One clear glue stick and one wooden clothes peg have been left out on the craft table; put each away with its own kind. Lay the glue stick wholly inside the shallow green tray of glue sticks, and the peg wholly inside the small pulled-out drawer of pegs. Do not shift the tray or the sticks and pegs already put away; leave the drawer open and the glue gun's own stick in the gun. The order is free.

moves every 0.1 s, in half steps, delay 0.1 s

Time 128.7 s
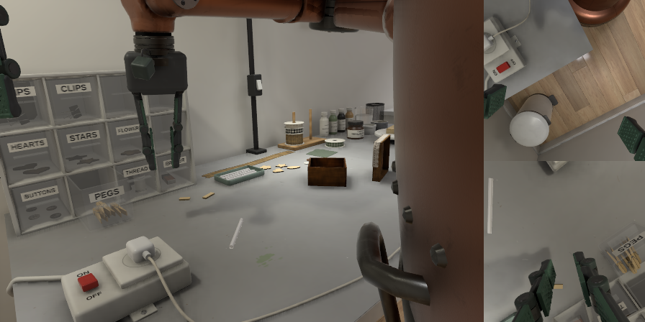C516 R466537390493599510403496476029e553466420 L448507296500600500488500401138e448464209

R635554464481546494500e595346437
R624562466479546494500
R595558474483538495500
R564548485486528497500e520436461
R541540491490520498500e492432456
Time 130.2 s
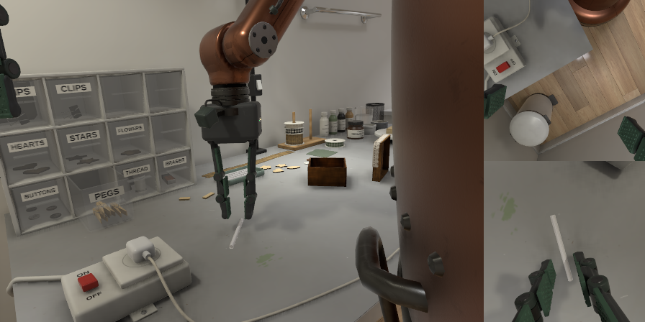C516 R493559383499600495401500517029e555428399 L448507296500600500488500401138e448464209

hold
R500506504500500500496
R502516512500500500492
R501526518
R503532520
R503530519
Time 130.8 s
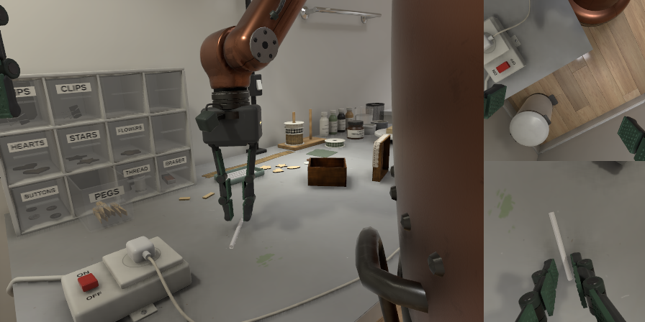C516 R493561385499600495401500517020e554431401 L448507296500600500488500401138e448464209

R503526514
R503518510
hold
hold
R501504503500500500490
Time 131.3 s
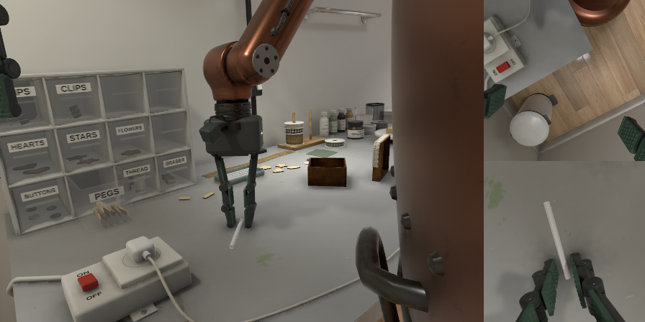C516 R494565387499600495401500517020e554433403 L448507296500600500488500401138e448464209

R501504503500500500490
R499504502500500500490
R500502500500500500492
R500502500500500500490
hold
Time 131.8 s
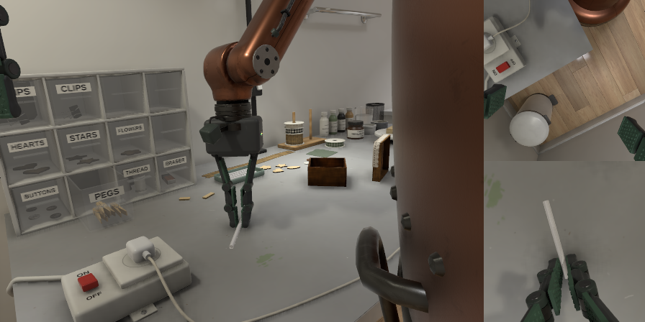C516 R494565387499600495401500517007e554433403 L448507296500600500488500401138e448464209

hold
hold
hold
hold
hold
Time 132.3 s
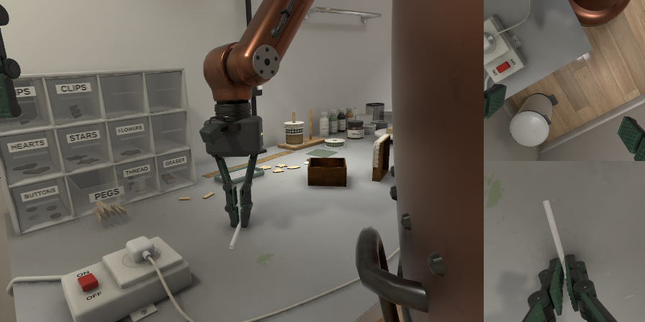C516 R494565387499600495401500517006e554433403 L448507296500600500488500401138e448464209

hold
R500490500
R501476503500502500500
R500454515500506500500
R503438536503512499500
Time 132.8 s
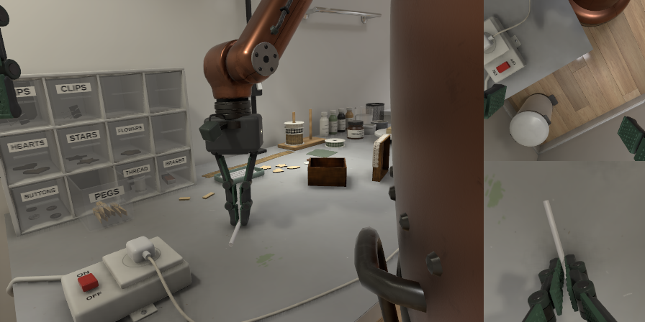C516 R494563388499600495402500518006e555431401 L448507296500600500488500401138e448464209

R503440568505522498500
R505452599507532494500
R507466621507538494500
R507472632509540495500
R507478637509538495500
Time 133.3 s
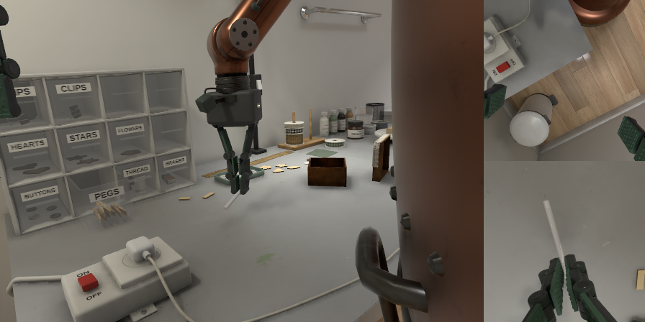C516 R495554406500600498407501537006e559426397 L448507296500600500488500401138e448464209

R509484637509536495500
R509490633509536493500
R508496630511540494500e483524521
R508498629511544494500e479530524
R507500628511546494500
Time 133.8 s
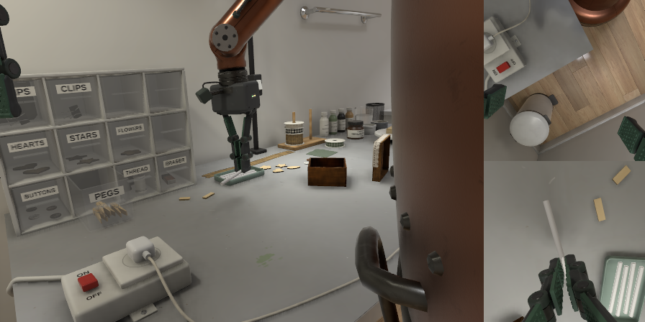C516 R496552430504600502419502558006e559430401 L448507296500600500488500401138e448464209

R509502622510544496500
R507502615510538496500
R508502592508530497500
R504502564508522497500
R503500536
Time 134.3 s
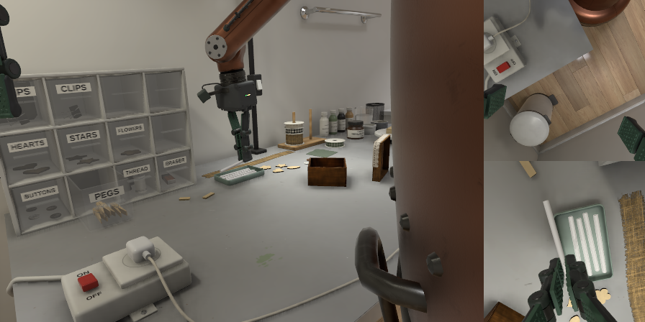C516 R497552454509599506438501578006e556440408 L448507296500600500488500401138e448464209

R501500518
hold
hold
hold
R506504502
R511510505
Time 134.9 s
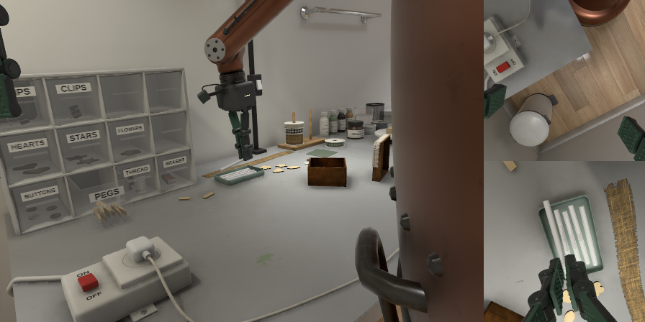C516 R497552456510599508440500580006e556441409 L448507296500600500488500401138e448464209

R520522508
R526530511
R524534510
R519532506
R509526504
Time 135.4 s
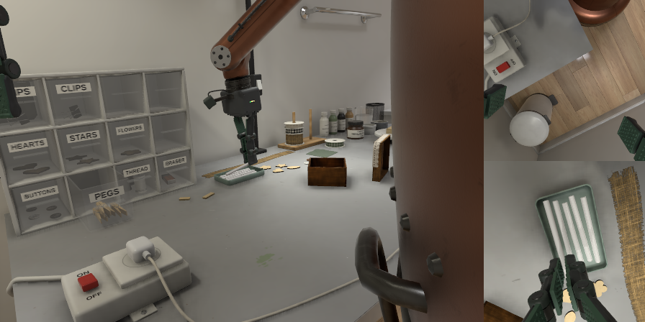C516 R501557458510599507440500580006e556443410 L448507296500600500488500401138e448464209

R506522500500500500510
R503516499500500500508
hold
hold
hold
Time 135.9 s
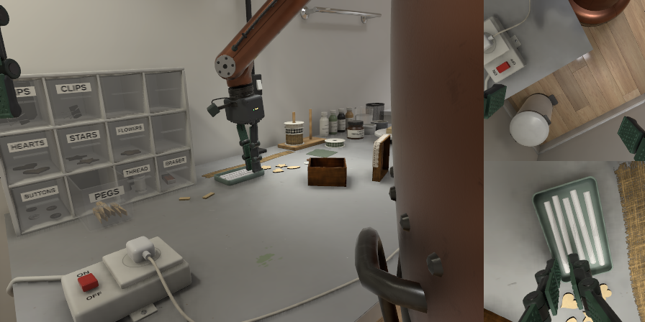C516 R502561458510599507440500580014e556444411 L448507296500600500488500401138e448464209

R500498500
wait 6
R501488498
R501474498500500500503
R502450494
R502430486500500500524
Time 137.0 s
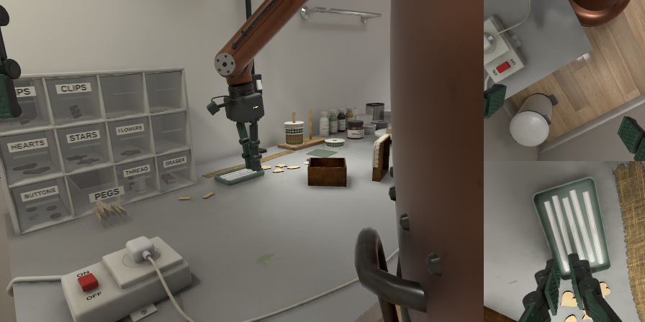C516 R502558458510599507440500580017e556442409 L448507296500600500488500401138e448464209

R502410468
R505400450500500500534
R506402442
R506410442498500499524e530442452
R504432452e534466470
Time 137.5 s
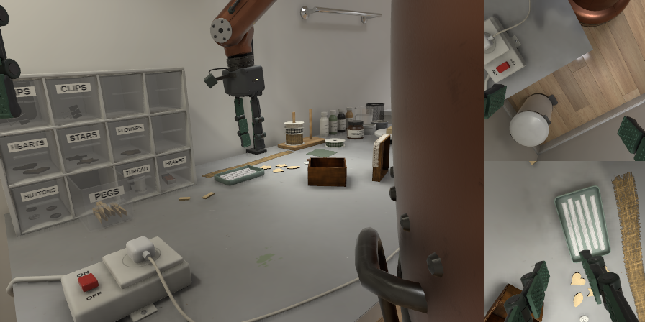C516 R503540449509599508440499580055e558428399 L448507296500600500488500401138e448464209

R503452467e532484485
R504474480e520494493
hold
hold
hold
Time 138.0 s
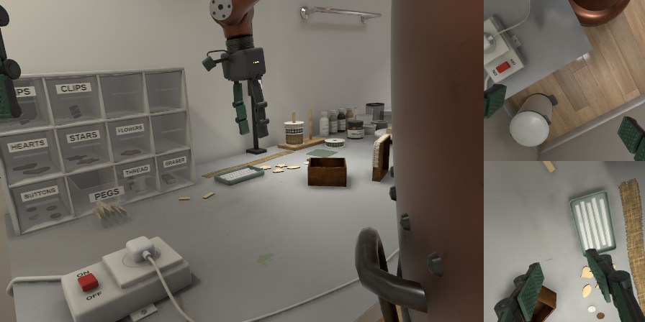C516 R503534445510599507440500580061e563426396 L448507296500600500488500401138e448464209

hold
hold
hold
hold
hold
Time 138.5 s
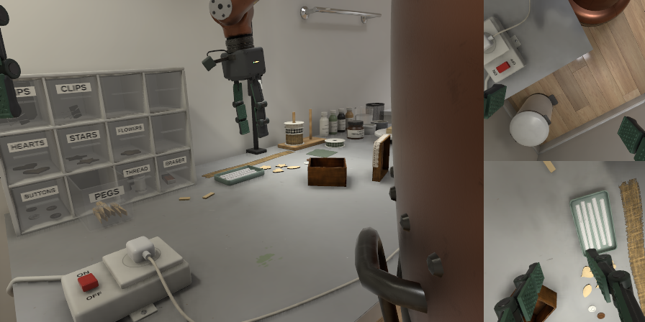C516 R503534445510599507440500580061e563426397 L448507296500600500488500401138e448464209

hold
hold
hold
hold
hold
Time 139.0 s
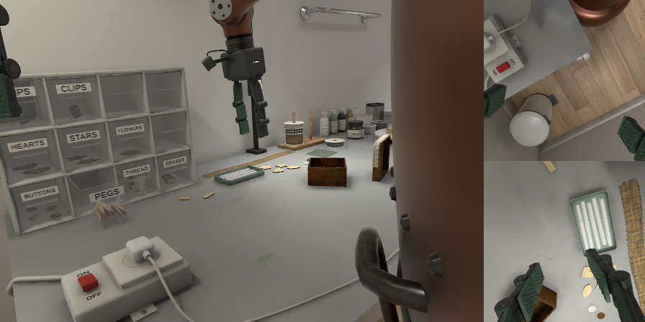C516 R503534445510599507440500580061e563426397 L448507296500600500488500401138e448464209

done
